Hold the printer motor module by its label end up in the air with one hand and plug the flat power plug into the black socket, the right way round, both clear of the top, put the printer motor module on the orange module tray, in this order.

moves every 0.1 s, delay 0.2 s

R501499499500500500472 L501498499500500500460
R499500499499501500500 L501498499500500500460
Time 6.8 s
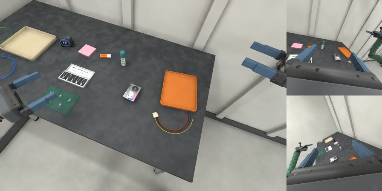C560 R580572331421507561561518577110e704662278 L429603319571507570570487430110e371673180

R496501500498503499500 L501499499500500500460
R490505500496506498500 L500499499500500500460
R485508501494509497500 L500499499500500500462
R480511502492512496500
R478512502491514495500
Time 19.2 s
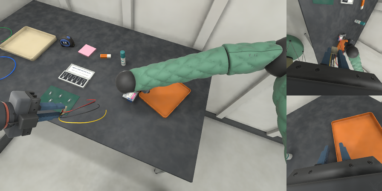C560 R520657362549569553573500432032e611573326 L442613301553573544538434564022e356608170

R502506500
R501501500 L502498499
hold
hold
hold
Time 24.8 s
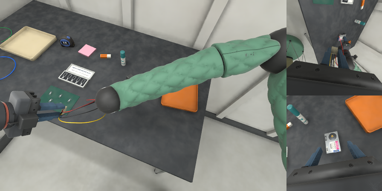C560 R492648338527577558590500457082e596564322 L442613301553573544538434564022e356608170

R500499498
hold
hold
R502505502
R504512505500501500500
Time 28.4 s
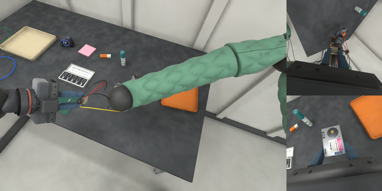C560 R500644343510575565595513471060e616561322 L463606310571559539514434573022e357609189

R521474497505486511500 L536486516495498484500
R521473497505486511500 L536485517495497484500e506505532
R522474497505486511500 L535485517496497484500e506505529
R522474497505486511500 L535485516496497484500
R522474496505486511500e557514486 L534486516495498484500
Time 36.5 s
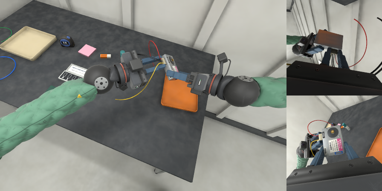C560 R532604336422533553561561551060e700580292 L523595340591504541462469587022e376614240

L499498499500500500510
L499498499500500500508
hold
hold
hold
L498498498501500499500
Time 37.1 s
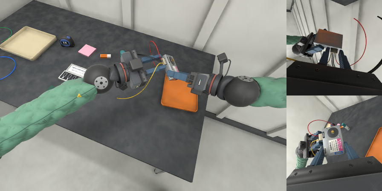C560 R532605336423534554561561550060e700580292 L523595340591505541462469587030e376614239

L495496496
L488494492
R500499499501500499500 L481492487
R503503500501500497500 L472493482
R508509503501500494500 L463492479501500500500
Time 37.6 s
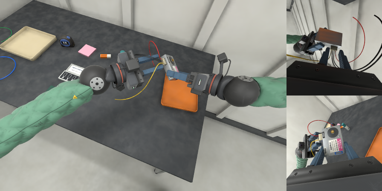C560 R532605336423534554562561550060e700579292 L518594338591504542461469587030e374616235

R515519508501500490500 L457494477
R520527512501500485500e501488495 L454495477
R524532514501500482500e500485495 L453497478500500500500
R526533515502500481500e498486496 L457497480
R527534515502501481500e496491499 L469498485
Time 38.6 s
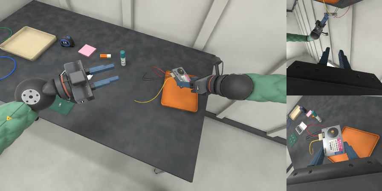C560 R555635349453569554584517551060e701571287 L485591324591503542461468587030e362625205

R517534509502501488500e493520514
R512535505501501492500e492520514
R506533502e492515512
R502528499e493513510 L500498498
R500520498
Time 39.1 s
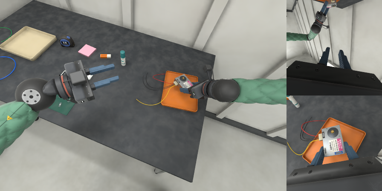C560 R563655353467576556586500551060e699578292 L485591324591503542461469587030e362625205

R500512499
R501506499 L501499499
R501502499
hold
hold
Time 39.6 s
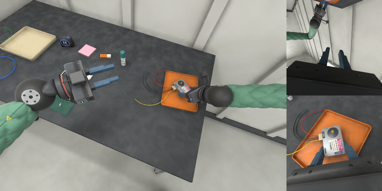C560 R563661353467576556586500551060e699581293 L485591324591503542461468587030e362625205

hold
R500500499
L502498500
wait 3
R501498499
hold
hold
R500498499
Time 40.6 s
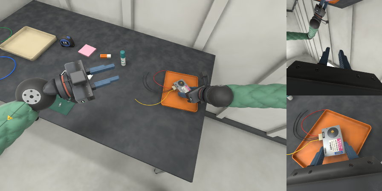C560 R563661353467576556586500551060e699581293 L485591324591503542461469587030e362625205

R500499499500500500518
hold
hold
L501499499
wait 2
R500499499
R501495499
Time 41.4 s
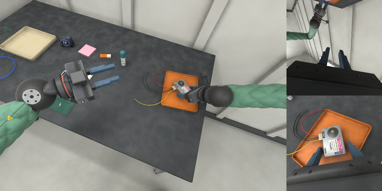C560 R563662353467576556586500551078e698581294 L486591324591503542461468587030e362625205

R502489498
R503479496
R504470495e504487493
R507461495e506484489
R509456495e508485487
R511452494e512485484
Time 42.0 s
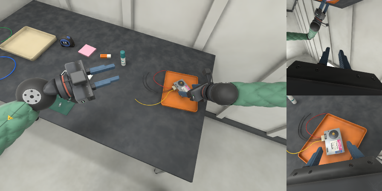C560 R564654352467576556586500551078e701578291 L486591324591503542461468587030e362625205

R513450494e511486483
R512452494e510489485
R510457495e508491488
R508469497e503493493
R505480498
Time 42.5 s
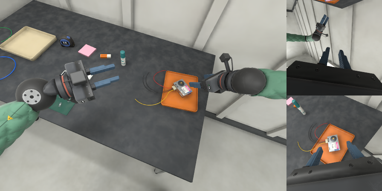C560 R570627349467576556586500551078e708570279 L486591324591503542461468587030e362625205

R502490498 L500499499
hold
hold
hold
hold
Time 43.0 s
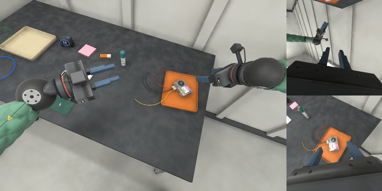C560 R572620348467576556586500551078e710569277 L486591324591503542461468587030e362625205

hold
R501499500
hold
hold
hold
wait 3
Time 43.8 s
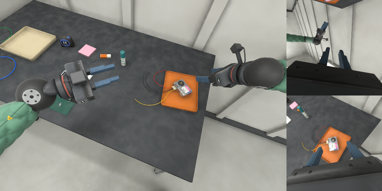C560 R572620348467576556586500551078e710569277 L485591324591503542461468587030e362625205

hold
hold
hold
hold
hold
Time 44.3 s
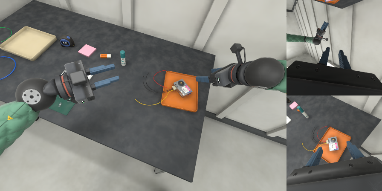C560 R572620348467576556586500551078e710569277 L485591324591503542461468587030e362625205

done
